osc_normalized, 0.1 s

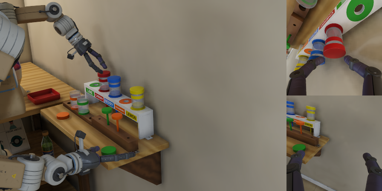R 329 -196 113, 94 26 -21, 29 -94 16, 126, tips 0 -74 146, 0 74 147. L 588 315 204, 45 -45 -77, 71 70 0, 44, tips 0 30 146, 0 -31 147. Base. Camera -221 -1208 741, 52 78 -36, 82 -57 -4

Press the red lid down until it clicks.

[0.000, 0.000, 0.000, 0.000, 0.000, 0.000, -1.00, 0.000, 0.000, 0.000, 0.000, 0.000, 0.000, 0.000, 0.000, 0.000, 0.000, 0.000, 0.000, 0.61, 0.000, -0.025, 0.000, 0.000, 0.026, 0.000, 0.000, 0.000, 0.000]
